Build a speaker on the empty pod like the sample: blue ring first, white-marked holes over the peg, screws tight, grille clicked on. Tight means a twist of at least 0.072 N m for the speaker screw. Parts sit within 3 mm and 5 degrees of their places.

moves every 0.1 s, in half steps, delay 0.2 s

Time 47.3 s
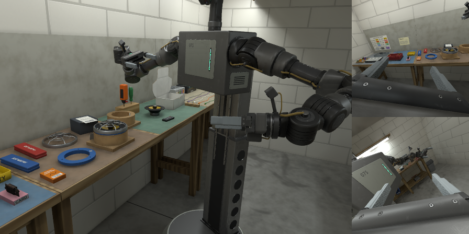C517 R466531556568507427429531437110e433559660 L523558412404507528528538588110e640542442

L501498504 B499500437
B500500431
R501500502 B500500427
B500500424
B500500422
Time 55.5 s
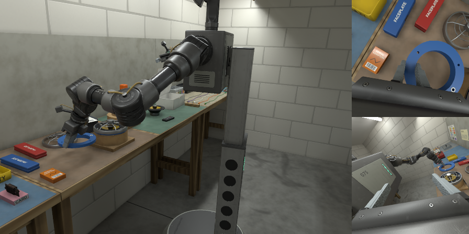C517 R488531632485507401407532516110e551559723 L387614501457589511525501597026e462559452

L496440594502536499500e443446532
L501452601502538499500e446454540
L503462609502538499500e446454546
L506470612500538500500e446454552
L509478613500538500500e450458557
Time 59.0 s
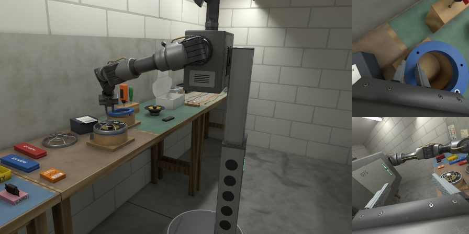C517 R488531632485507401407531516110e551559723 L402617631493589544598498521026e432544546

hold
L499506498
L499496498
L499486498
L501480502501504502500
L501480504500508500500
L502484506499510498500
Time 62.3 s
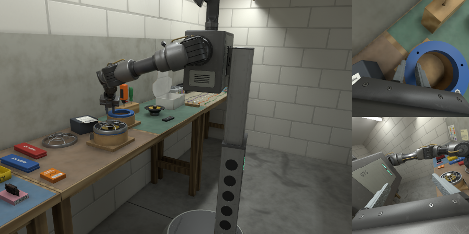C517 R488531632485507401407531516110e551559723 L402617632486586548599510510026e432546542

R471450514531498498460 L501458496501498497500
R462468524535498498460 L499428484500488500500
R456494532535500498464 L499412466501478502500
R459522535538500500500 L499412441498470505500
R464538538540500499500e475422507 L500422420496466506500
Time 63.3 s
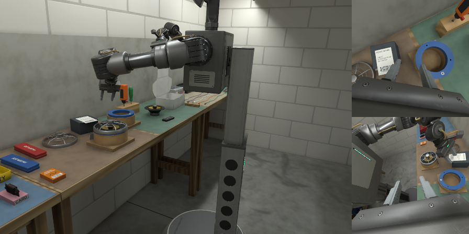C517 R473530645488559420407521530048e528523728 L402591611468587538589514542050e425532525

R484562541541498503500e487448494 L503476408497460491500e497424454
R483566544539498502500e487454492 L501478409501460489500e502432449
R485572548539496502500e486460490 L501480411503462490500e505436446
R486580553538494500500e484462491 L501482409505462490500e513430439
R490584556539492497500e483462487 L501482409506462492500e513432439
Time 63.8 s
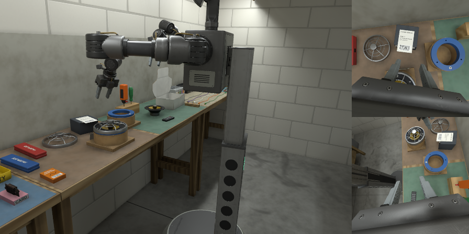C517 R468547656487583445406508534048e525508727 L402583587463590524570510570050e423512512

R493590560539492497500e478464486 L499480405507462496500e518450430
R494592563537490496500e475468483 L499480403508464499500e522458429
R497594566535490492500e468472479 L495478400508464506500e525468426
R502592567537490490500e459474474 L494476401508466512500e527476425
R504592568537490490500e451478468 L490474398506468519500e532470428
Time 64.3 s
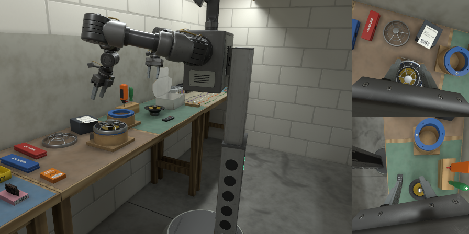C517 R465570671492597476404499527048e520499723 L402578563460590517542502591050e427497494

R504588568537490490500e449498469 L490474398506470523500e532472434
R508588567537490490500e446522472 L490470396505472526500e535482435
R509590563537492490500 L491468393503474527500e539480434
R507592552536494494500 L489468394501476523500e543480435
R505590540535494497500 L491468400500478519500e543496433
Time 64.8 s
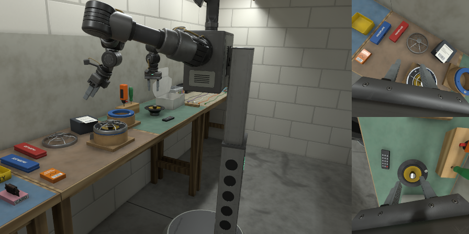C517 R466593689503600508402501518048e507497716 L400571536441581509515500599050e436491474

R503574522527494499500 L494476422500484513500e535506448
R503552508517496501500 L496486446500490506500
R503528501509498501500 L497494473499494503500
hold
hold
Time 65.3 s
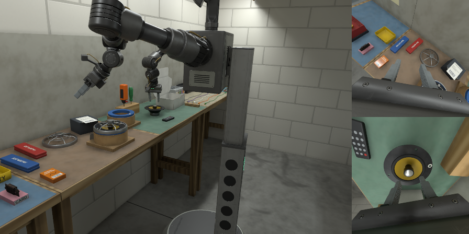C517 R467613699505594534401501513048e495510709 L398564513430571499498499600050e446490459

hold
R499518498
R501536497
R501544497
R500538500
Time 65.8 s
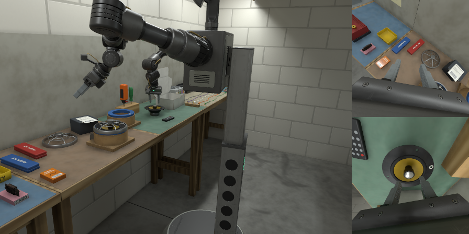C517 R467616699505594535401500513048e494512708 L398564512429571498497500600050e446490459

R501524502
hold
hold
R502498499500500500471
hold
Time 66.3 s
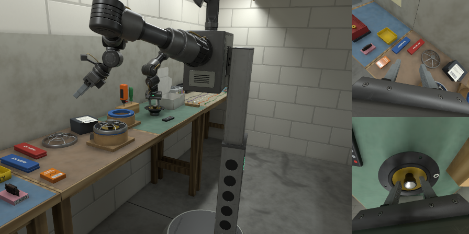C517 R467624699505594535401500513048e493517707 L398564512429571498497500600050e446490459

hold
hold
hold
hold
hold
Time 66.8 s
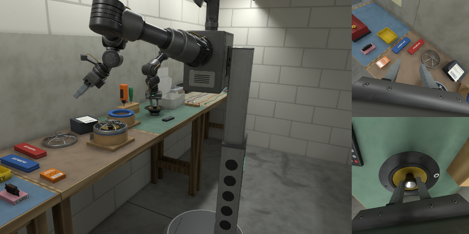C517 R467624699505594535401500513031e493517707 L398564512429571498497500600050e446490459

hold
R500488500
R499478498500504500500
R497472492501514502500
R497472484501522502500
R496468476500530500500
R494470470500536500500
R494472470500540500500e476484474 Le500500500
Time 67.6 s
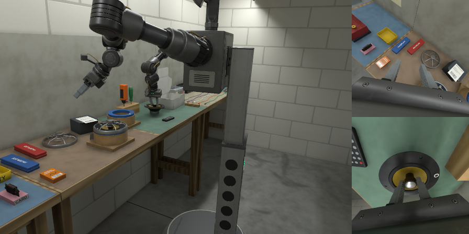C517 R467619698507594534402500522031e493515706 L398564512429571498497500600050e446490459

R495474472500540500500e475476470
R495476472500538500500e478476474
R497478472500538500500e481478475
R497476472500538500500e483476476
R497478472500538500500e488482483
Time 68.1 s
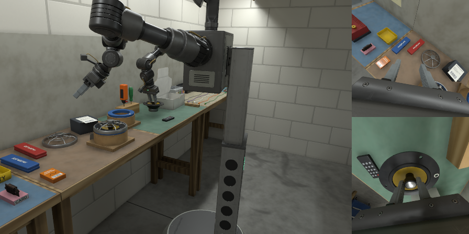C517 R465613690519594529416500554031e487510700 L398564512429571498497500600050e446490459

R495478474502540499500e492490490
R496480476502540499500e492496490
R496482476500538500500e491488486
R496482476500538500500e494478489
R498482475500540500500e498486494 L501500497
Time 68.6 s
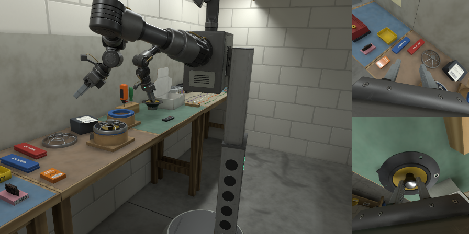C517 R464608683529594521441500581031e484507696 L398564512429571498497500600050e446490459

R498480475500540500500
R494480477500538500500
R495482479500538500500e499486496
R496484476500540500500e502484499
R494482477500540500500e503492501
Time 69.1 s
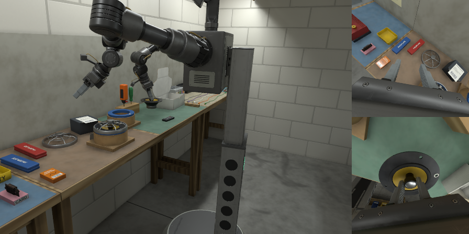C517 R463604677534594509473501596031e484505695 L398564512429571498497500600050e446490458

R496482476500538500500e504504505
R494482477500538500500e508502512
R496484476500540500500e508504510
R494484477500540500500e511500513
R492482477500538500500
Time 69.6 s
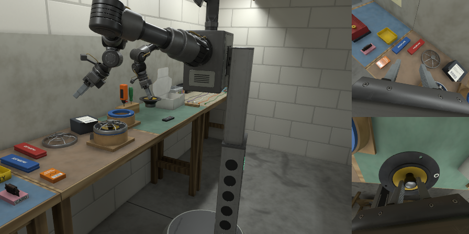C517 R461600671535594496509500600031e485503697 L398564512429571498497500600050e446490458

R492482477500538500500e510494511
R492480477500538500500e509486508
R492482475500540500500e513488513
R492482475500540500500
R492482475498540501500
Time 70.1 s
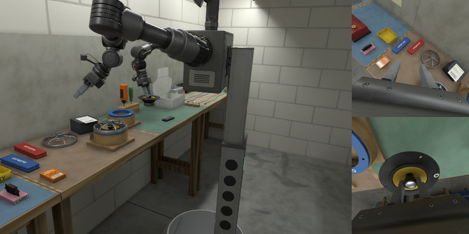C517 R459597665531594484544500590031e487503700 L398564512429571498497500600050e446490458

R492482475498538501500
R492482475499538498500
R489480474499538498500
R487480473500540500500
R487480473500538500500
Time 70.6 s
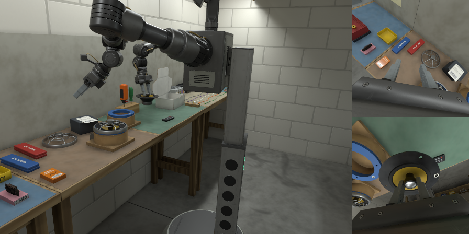C517 R457593658524594474573501568031e491504704 L398564512429571498497500600050e446490458

R487480473500538500500
R486480471500540500500
R483480470498540501500
R483478468498538501500
R480478467498538501500
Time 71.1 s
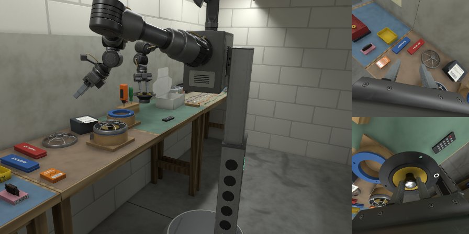C517 R453589651513594468593500538031e494506707 L398564512429571498497500600050e446490458

R480480465499538498500e494496494
R476480462499540498500e490494489
R471480459500538500500
R466484457498538501500
R461492454498538501500
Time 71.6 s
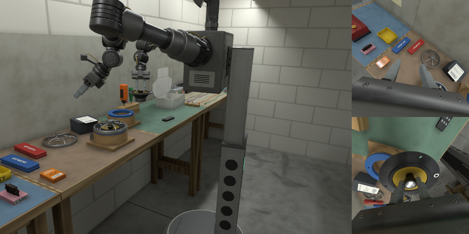C517 R447584642501593464600500502031e493506706 L398564512429571498497500600050e446490458

R457504454500540500500
R457524460500538500500
R462540469500534500500
R477544482500528500500
R492534494498520501500
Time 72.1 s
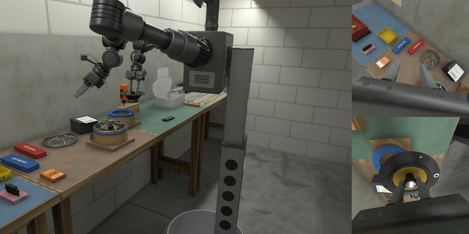C517 R437585630488593466594501467031e486510698 L398564512429571498497500600050e446490458

R501518502
R503504503500502500500
hold
hold
hold
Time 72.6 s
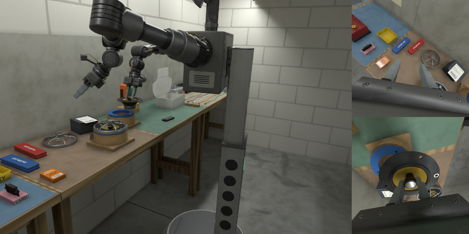C517 R433593628483593468588500453031e483516696 L398564512429571498497500600050e446490458

hold
R486498507
R466502512
R449506517e485494482
R441512520501502502500
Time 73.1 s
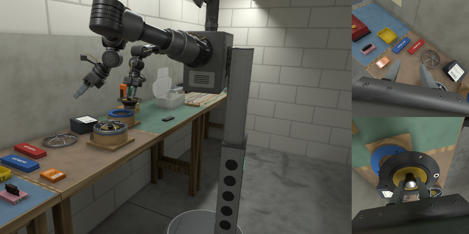C517 R432593629483593469588500453031e483516696 L398564512429571498497500600050e446490458

R449522517
R466536512
R484544508
R497548503
R502544499
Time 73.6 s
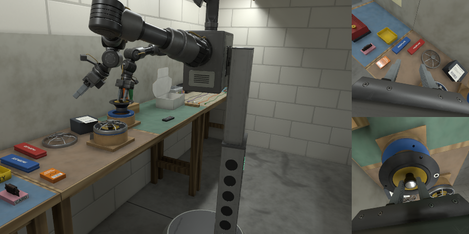C517 R419599632483593469588501453031e479518690 L398564512430571498497500600050e446490458

R502538499
R502530499
R502522499
R503518501
R503514501
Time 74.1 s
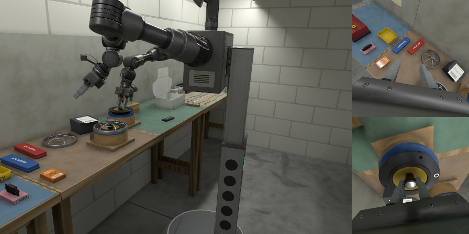C517 R418611633482593469588501453031e479526688 L398564512429571498497500600050e446490458

R502508499
hold
hold
hold
R500500500500500500519
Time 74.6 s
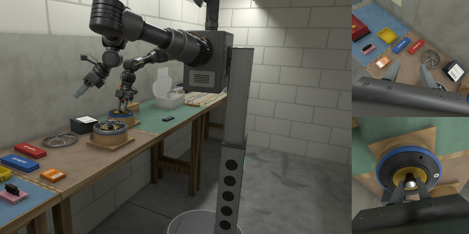C517 R419615633483594469588500453031e478528687 L398564512429571498497500600050e446490458

hold
hold
hold
R501498502
R503482501
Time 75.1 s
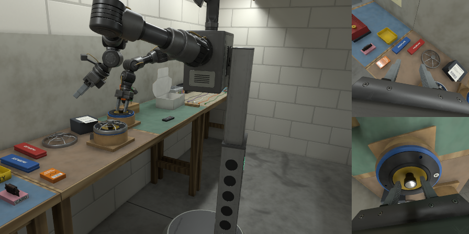C517 R419615633483594469588500453050e478528687 L398564512429571498497500600050e446490458

R503466503500500500470
R507466514
R513474532503498501500e513474525
R526478559508496506500e529472547
R539476584516496509500e543468564
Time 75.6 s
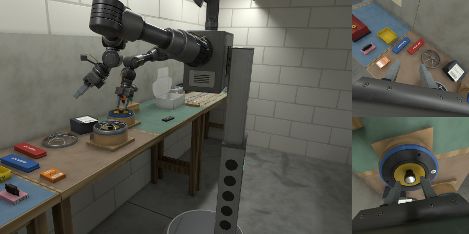C517 R419610634483594469588501453043e479525689 L398564512429571498497500600050e446490458

R554478596523496511500e555468568
R559478598529496516500e556464565
R564482594534496518500
R566488587535496516500
R565484586536494513500
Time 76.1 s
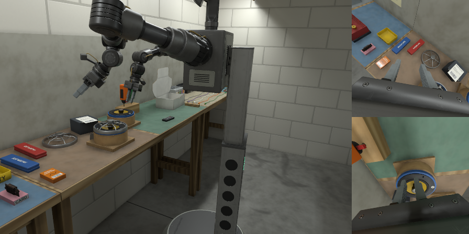C517 R430604655475595484589516457020e491517705 L398564512429571498497500600050e446489459

R572490587535492511500
R578492587531490504500e556482540
R585494587525490498500e563484542
R585496583519488494500e572488543
R586500578518484490500e580494542
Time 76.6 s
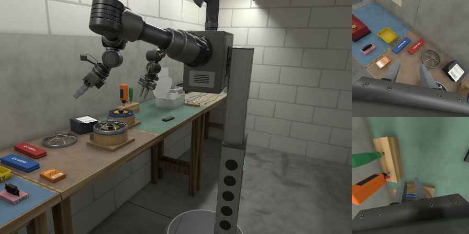C517 R449601678464593511588538472020e506512717 L398564512429571498497500600050e446490458

R586502578517482488500e583498539
R588504580516482486500e591498537
R588506580516480486500
R588508578516478486500
R588512578516476484500
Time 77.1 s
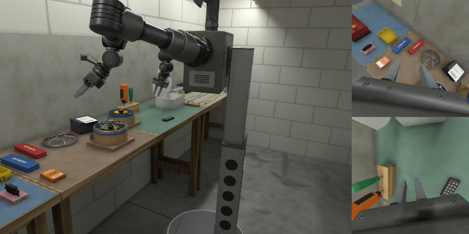C517 R472601700469593521594533491020e528510728 L398564512429571498497500600050e446490458

R587514580515474482500
R585516583517474482500
R583518582515474482500
R581520582513472481500
R579522583507472478500
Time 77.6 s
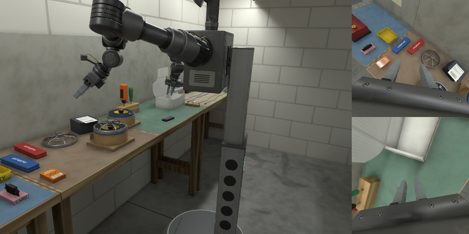C517 R495604721477593529597519516020e556514733 L398564512429571498497500600050e446490458

R574524580499472477500
R571528579490472476500
R567530579483474476500
R561532579478474478500
R555534581475476483500
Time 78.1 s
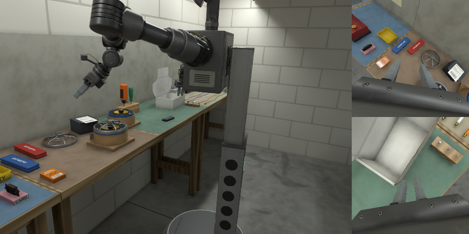C517 R515610742488596526591500541020e578518732 L398564512429571498497500600050e446490458

R552538586477476487500
R545540588480478490500
R535540585485480494500
R522532571493484498500
R512524549498488501500
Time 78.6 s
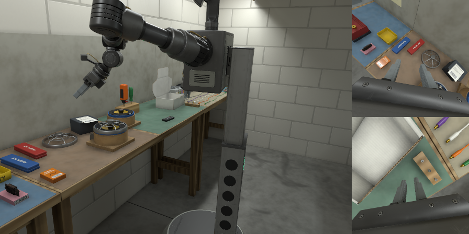C517 R530620764500600504580498560020e573519732 L398564512429571498497500600050e446490458

R504514524
hold
hold
hold
R501508504
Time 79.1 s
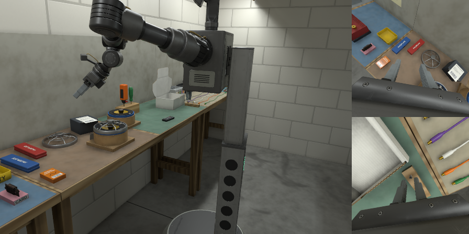C517 R533626775500600500574500567020e564522733 L398564512429571498497500600050e446490458

R502518506
R501522504
R501520502
R502512499
hold
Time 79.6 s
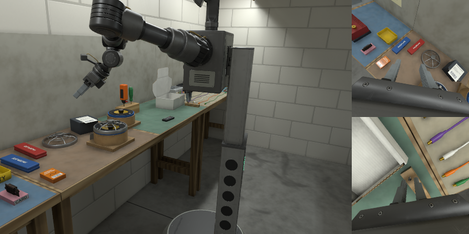C517 R533628776500600500575500567020e562524733 L398564512429571498497500600050e446490458

hold
R500498500500500500480
hold
hold
hold
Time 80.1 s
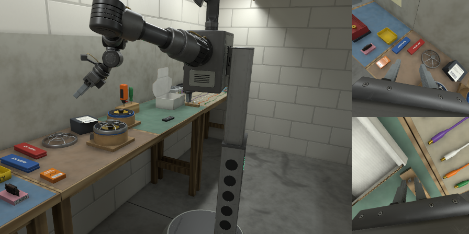C517 R533630776500600500575500567020e562524733 L398564512429571498497500600050e446490458

hold
hold
R500482500
R499458496
R492432488504500501500
R483418474511500501500
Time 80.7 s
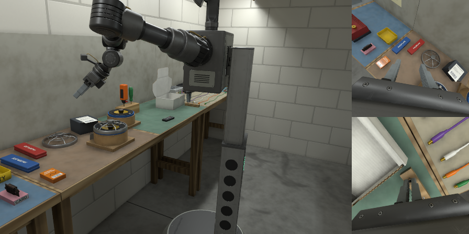C517 R533629776500600500575500567008e562524733 L398564512429571498497500600050e446490458

R468420456518500504500
R454428440523500507500
R444442428529500509500
R435454421530500513500
R431466416526500514500
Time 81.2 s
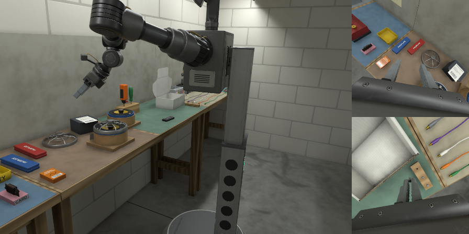C517 R527610767497599513575494566008e578518732 L398564512429571498497500600050e446490459

R430472414520500514500
R429478410513498514500
R431484409505498513500
R432488407497498510500e423488509
R430490408494498506500e410484508
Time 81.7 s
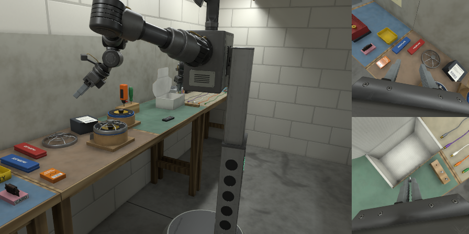C517 R509600746485593534576489564008e576517732 L398564512429571498497500600050e446490459

R430490406492498507500e404484503
R431494403490498508500e403488499
R432494405490498508500e400486492
R429494404490496508500e391474484
R430496406490496508500e395474479
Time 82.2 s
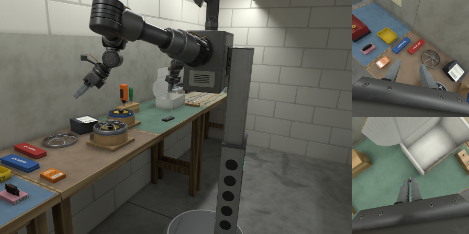C517 R491597721477593530575498566008e553514733 L398564512429571498497500600050e446490459

R430496406490498508500e395484472
R432498405490498508500e400490467
R432498407490498508500
R432498405489498506500
R432500405489498506500
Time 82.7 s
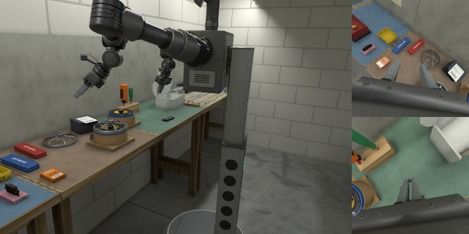C517 R472597696470593521573509567008e525509727 L398564512429571498497500600050e446490459

R431502403489498506500
R429502404490496508500
R432502407489496506500e425500441
R434502404488498502500e427498436
R435504404489498493500
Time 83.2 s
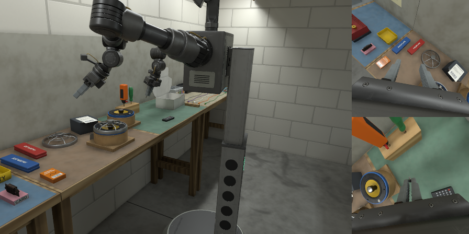C517 R454597670465593512571519568008e501509714 L398564512429571498497500600050e446490458

R439508402489498485500
R440508404490498478500
R442512406493500473500
R442514406494500470500
R445516407498500469500e436496368
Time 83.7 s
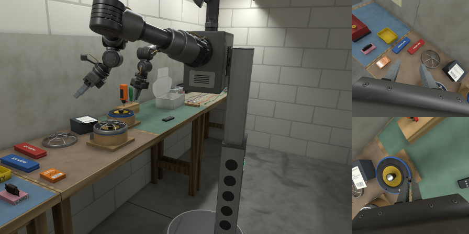C517 R437598645473596502572519567008e482510694 L398564512429571498497500600050e446490459

R448520410500500475500e445494358
R450524416502500480500e457508361
R463528441
R476526466501502497500
R490518489500502500500
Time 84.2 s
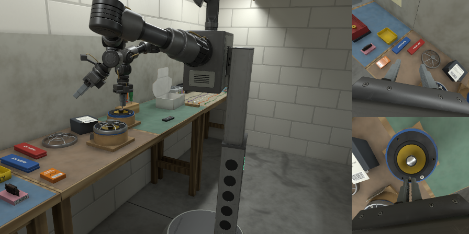C517 R423604621498600500574501567008e466512658 L398564512429571498497500600050e446490459

hold
hold
hold
R499500498
R499504498
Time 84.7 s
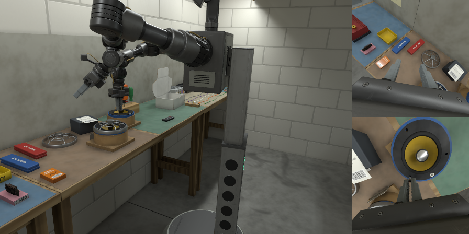C517 R420608616500600500575500566008e465515650 L398564512429571498497500600050e446490458

R502510499
R504512501
R503512501
R501510502
R500510500
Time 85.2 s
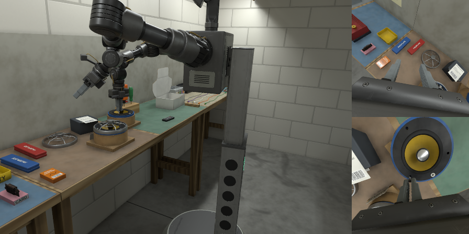C517 R420609616500600501575500566008e465516650 L398564512429571498497500600050e446490458

R500512500
R500512500
R500512500
R500512500
R500510500
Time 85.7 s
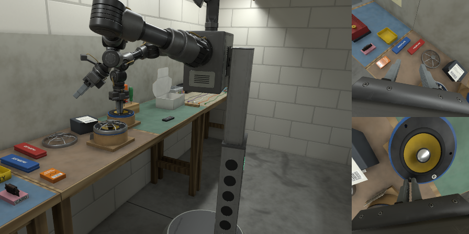C517 R420612616500600501575500566008e465518650 L398564512429571498497500600050e446490458

hold
hold
R500500500500500500512
hold
hold
